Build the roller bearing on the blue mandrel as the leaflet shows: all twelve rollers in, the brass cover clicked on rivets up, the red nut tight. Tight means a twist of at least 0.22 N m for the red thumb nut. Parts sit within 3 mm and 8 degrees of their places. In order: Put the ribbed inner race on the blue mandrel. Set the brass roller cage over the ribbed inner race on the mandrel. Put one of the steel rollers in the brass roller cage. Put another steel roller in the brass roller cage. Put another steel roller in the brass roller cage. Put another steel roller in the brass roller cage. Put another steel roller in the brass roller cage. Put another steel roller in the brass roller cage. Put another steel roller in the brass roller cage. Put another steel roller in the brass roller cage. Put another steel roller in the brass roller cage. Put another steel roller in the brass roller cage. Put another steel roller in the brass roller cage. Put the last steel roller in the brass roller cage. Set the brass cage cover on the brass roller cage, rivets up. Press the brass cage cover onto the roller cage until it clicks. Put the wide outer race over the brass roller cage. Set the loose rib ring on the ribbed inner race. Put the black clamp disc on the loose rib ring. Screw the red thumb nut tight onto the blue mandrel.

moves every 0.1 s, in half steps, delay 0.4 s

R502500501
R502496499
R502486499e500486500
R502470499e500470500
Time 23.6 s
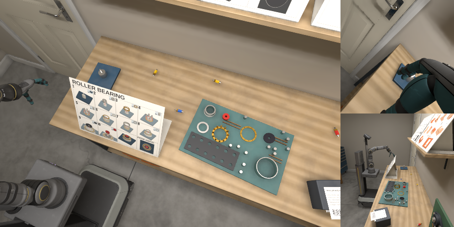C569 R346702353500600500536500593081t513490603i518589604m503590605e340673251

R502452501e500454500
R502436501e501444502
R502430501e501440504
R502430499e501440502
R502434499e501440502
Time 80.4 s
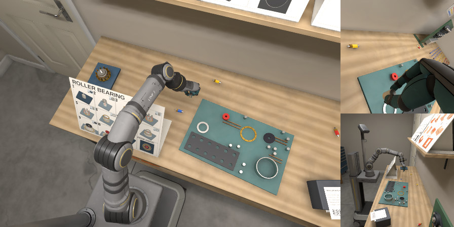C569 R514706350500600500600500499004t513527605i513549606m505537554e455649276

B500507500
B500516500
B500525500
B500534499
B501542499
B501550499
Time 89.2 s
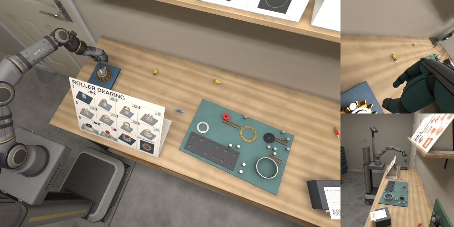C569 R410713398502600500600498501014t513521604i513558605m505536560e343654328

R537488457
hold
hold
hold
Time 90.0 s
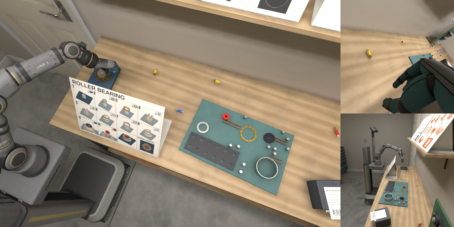C569 R426706379500600500600500503014t513521604i513558605m505537562e346649318

B500485500
B500476500
B500467500
B500459501
B500452501
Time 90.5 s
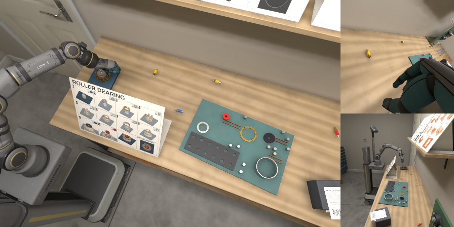C569 R427706378501600500600499503014t513521604i513558605m505537562e349649317

B500446501
B500440500
B499434500
B499429500
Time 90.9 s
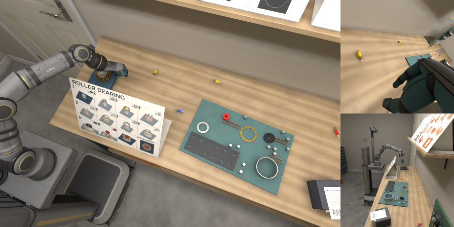C569 R440706373500600500600500503014t513521604i513558605m505537562e363649312

B500426501
B500424501
B500423501
B500422500
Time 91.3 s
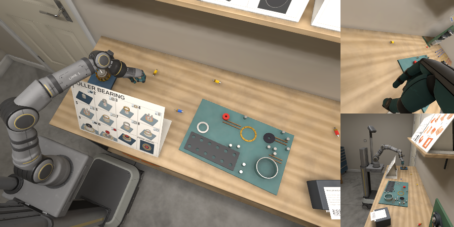C569 R462706364500600500600500503014t513521604i513558605m505537562e387649302

B500422500
B499424501
B499427501
B500430501
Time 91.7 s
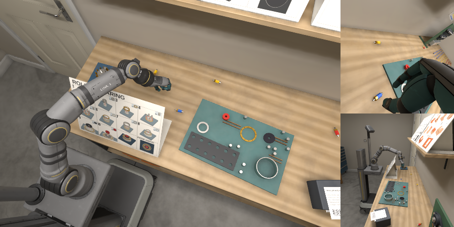C569 R491706353500600500600500503014t513521604i513558605m505537562e415649291

B500434500
B500439501
B500446500
R497498500 B500453500
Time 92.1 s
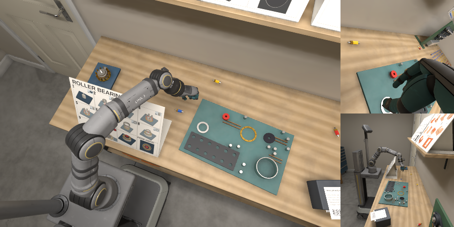C569 R519706342500600500600500503014t513521604i513558605m505537562e443649280

B500460500
B500468501
B500476501
B500485500
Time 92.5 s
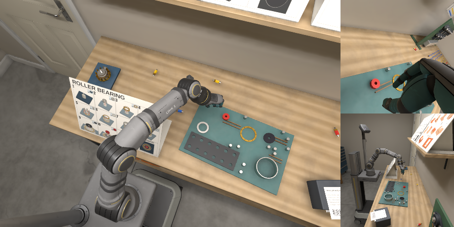C569 R541706334500600500600500503014t513521604i513558605m505537562e463649272

hold
hold
hold
hold
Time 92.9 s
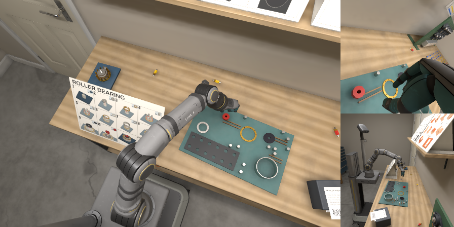C569 R552706330500600500600500504014t513521604i513558605m505537562e473648269

hold
R509508479
R516520457
R532536423
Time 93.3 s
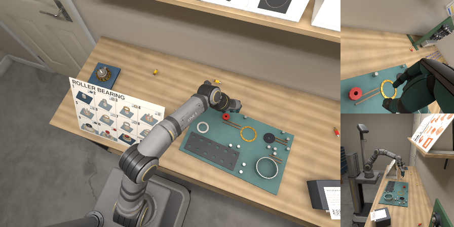C569 R552706330500600500600500504014t513521604i513558605m505537562e473648269

R544548397
R553558374
R557566357
R560570349
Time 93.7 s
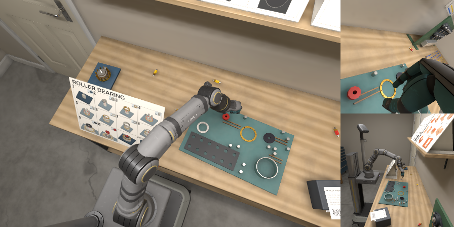C569 R553708326500600500600500504014t513521604i513558605m505537562e473647266

R561570346500502500500
R557568354
R552564367
R543556393
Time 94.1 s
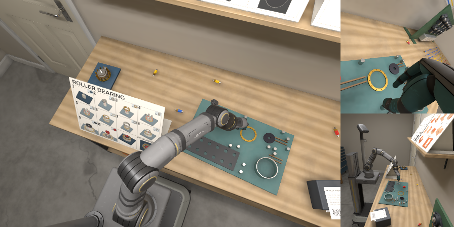C569 R561716308500600500600500504014t513521604i513558605m505537562e474644260

R530548422
R518532453
R509518477
hold
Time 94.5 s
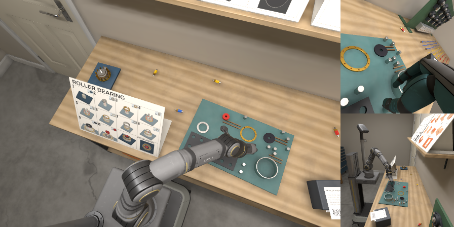C569 R569727287500600500600500503014t513521604i513558605m505537562e479644256

hold
hold
hold
R498520507
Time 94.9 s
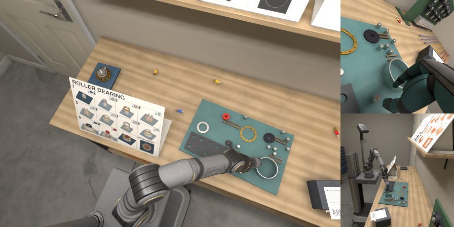C569 R572732279500600500600500503014t513521604i513558605m505537562e481645255

R496538511
R495554512
R496556511
R496542508
R498526504
